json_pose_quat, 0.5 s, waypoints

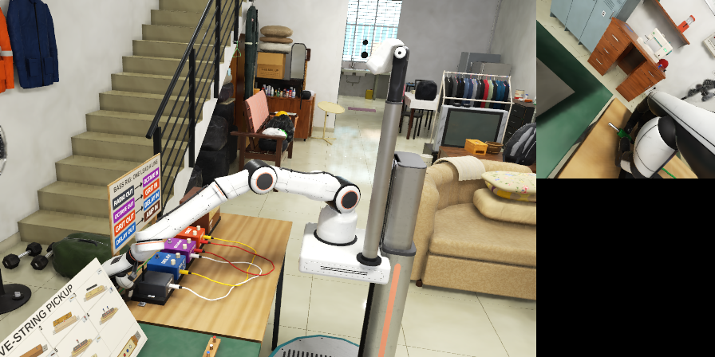R 793 376 8, 2 -15 -99, 100 4 1, 0, tips 25 51 154, 26 81 156, 9 62 103, -14 57 92, -30 56 83. Base. Camera 131 1516 910, 13 -94 -33, -98 -16 6
{"arm": {"position": [0.793, 0.376, 0.008], "rotation": [0.059, 0.689, 0.720, -0.048], "gripper": 0.000, "thumb": [0.025, 0.051, 0.154], "index": [0.026, 0.081, 0.156], "middle": [0.009, 0.062, 0.103], "ring": [-0.014, 0.057, 0.092], "little": [-0.030, 0.056, 0.083]}, "base": [0.000, 0.000, 0.000]}

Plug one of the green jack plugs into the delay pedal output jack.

{"arm": {"position": [0.780, 0.392, 0.115], "rotation": [0.070, 0.683, 0.727, -0.019], "thumb": [0.026, 0.067, 0.146], "index": [0.029, 0.065, 0.148], "middle": [0.009, 0.062, 0.095], "ring": [-0.014, 0.058, 0.084], "little": [-0.030, 0.058, 0.076]}}
